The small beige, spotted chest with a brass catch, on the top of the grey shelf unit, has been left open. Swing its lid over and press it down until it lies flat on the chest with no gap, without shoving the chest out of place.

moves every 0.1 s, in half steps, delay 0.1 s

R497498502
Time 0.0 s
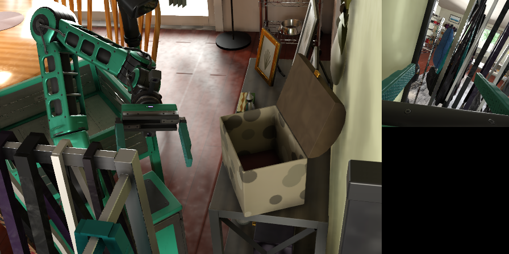C538 R469677445517507402404479482128e384660586

Re521470469
Re511454447
R499498503e506444430
Re507442424
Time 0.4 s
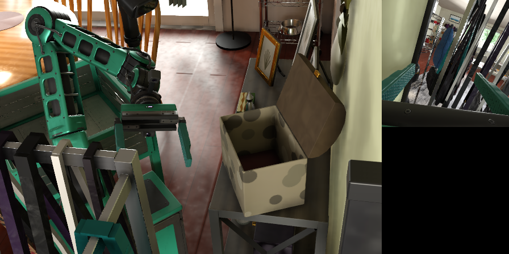C538 R469677445517508402404479482128e381656580

Re511444422
Re515446422
Re517448421
Re520450419
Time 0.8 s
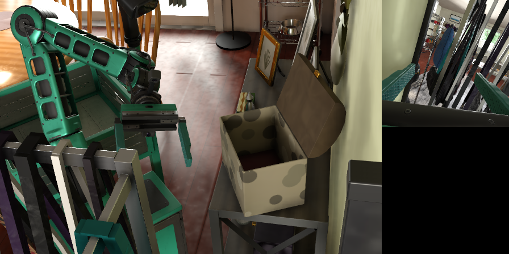C538 R469677445517508402404479482128e377648568

Re523454420
Re526456420
Re527458419
R511496512505502497460
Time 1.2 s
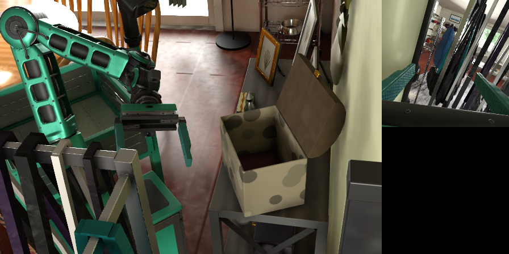C538 R469677445517508402404479482128e375642555

R536490530517502493460
R560484548528502488460
R580484558537502488460
R588486565540502486460
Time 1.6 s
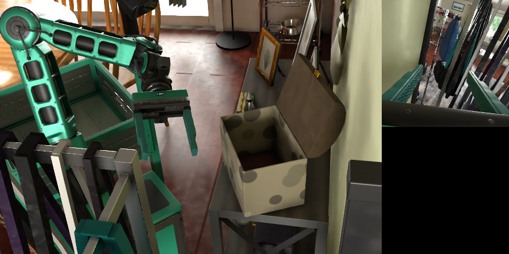C538 R481675454517524405403489480088e380639550

R592488567543502487462e590460409
R584490562539500487500e592462399
R568496546532500491500
R556496541524500493500
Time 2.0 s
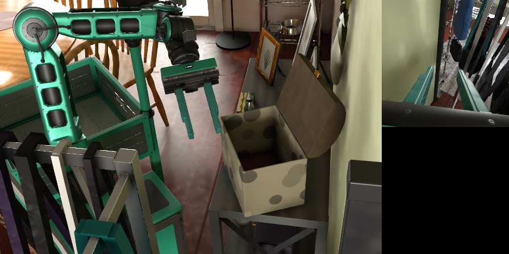C538 R498673466520548415402504480050e394634537

R552496537522500494500e564490459
R549496536522498494500e548498491
R550494538522498494500e540504516
R549496536522498494500e537508525
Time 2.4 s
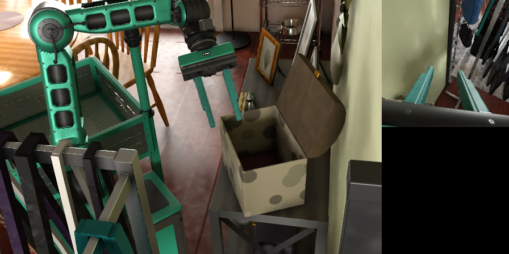C538 R509673473522561424403511481050e403634538

R555496542522496494500e541510527
R569494552528494493500e547510526
R586492566534494492500e561508509
R592488572534492492500e572504484
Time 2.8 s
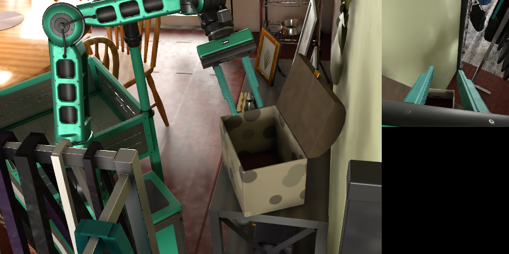C538 R525672484527574438404520482050e412637547

R589486571534492492500e568500465
R589482574533490493500e564498459
R579480570529490495500e560498452
R569480564525490495500e554496446
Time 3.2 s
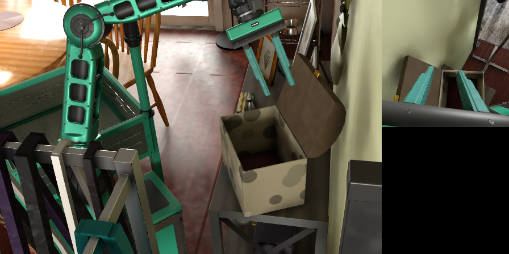C538 R544668498533584457406528482050e424639544

R561480557522490494500e552498442
R554482554520490495500e555500438
R551482552519492496500e557502439
R542482545515492498500
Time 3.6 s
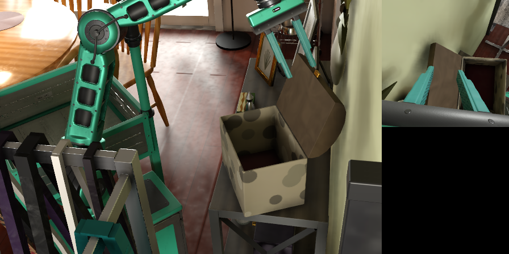C538 R557664509537588471407532481050e435639536

R524488530
R507496512505498497500
hold
hold
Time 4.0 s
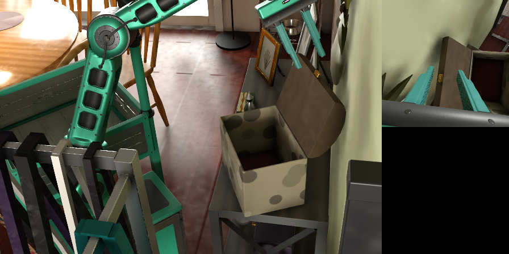C538 R560662512538589475408534481050e438640533

R499502505
hold
R496500505
R494500506
hold
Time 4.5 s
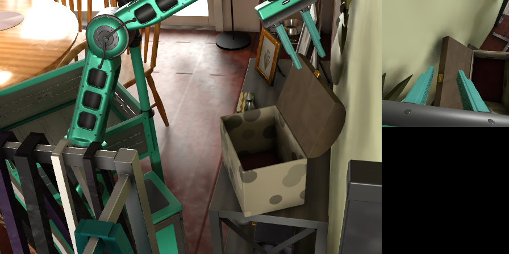C538 R560663512539589476408535481050e437640533

hold
hold
R507520519499500498500
R515540533500498496500
R514554531500498496500
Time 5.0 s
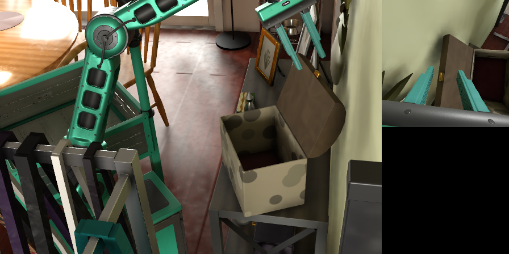C538 R562667516540589476409536480050e437640535

R505556516501500495500
R500554512
R494544506e492496493
R486524504500500496500
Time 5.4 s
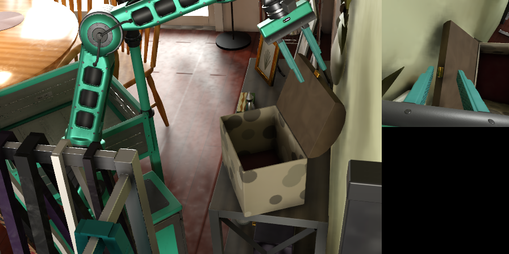C538 R563678518542588476410538481050e432638536

R474506499500500493500
R453488495503498489500e445476458
R434482490504498486500e425470426
R420480486503500482500e417470396
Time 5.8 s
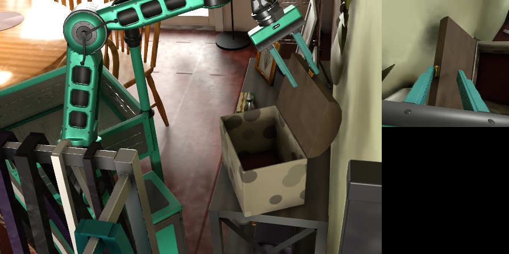C538 R555677516549584479413546481050e419634530

R418488485503502482500
R416498482503502482500
R416508482503500482500
R416516482503500482500
